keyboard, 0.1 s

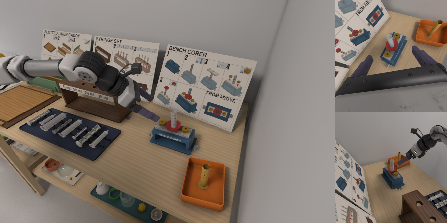R -57 349 490, 69 71 15, 21 1 -98, 109. Base. Camera 529, -1 60 80, 100 1 0

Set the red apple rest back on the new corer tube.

> a3 r1 s1
